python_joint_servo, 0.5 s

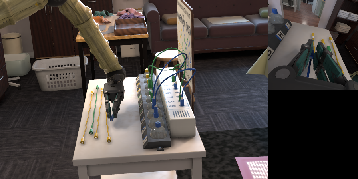R joints 113 -2 15 85 -59 -94 -16, 725 -266 858, -37 -85 -37, -91 41 -4, 12. Torso joints 622. Base. Camera 304 -1840 1515, 30 90 -33, 94 -33 -6
arm.servo_j([1.971, -0.038, 0.256, 1.481, -1.030, -1.638, -0.271])
arm.gripper.move(0.012)
torso.move(0.622)
base.move(0.000, 0.000, 0.000)

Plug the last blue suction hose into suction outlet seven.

arm.servo_j([2.132, 0.060, 0.298, 1.522, -0.915, -1.558, -0.095])
arm.gripper.move(0.000)
base.move(0.000, 0.000, 0.001)
